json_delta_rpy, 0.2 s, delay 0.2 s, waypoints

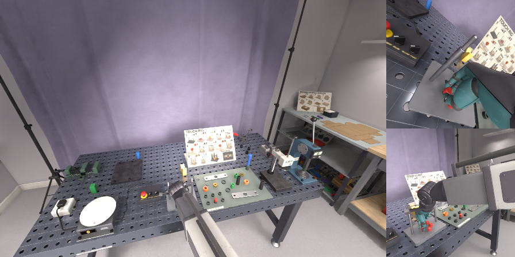R 698 178 892, -1 0 -100, 100 -10 -1, 10, tips 15 34 122, 23 60 122, 6 58 123, -8 28 64, -17 31 57. Base. Camera 44 161 1720, 88 -11 -47, -12 -99 0

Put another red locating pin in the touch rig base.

{"arm": {"position": {"x": 0.0, "y": 0.0, "z": -6.0}, "rotation": {"roll": 0.2, "pitch": -0.1, "yaw": 0.2}, "grip": 0.00, "thumb": {"thumb_x": 0.9, "thumb_y": 14.9, "thumb_z": -5.4}, "index": {"index_x": -1.2, "index_y": -6.7, "index_z": -1.5}, "middle": {"middle_x": -0.4, "middle_y": -8.2, "middle_z": -3.5}, "ring": {"ring_x": -0.2, "ring_y": 0.1, "ring_z": -1.6}, "little": {"little_x": 0.6, "little_y": -0.5, "little_z": 1.5}}}
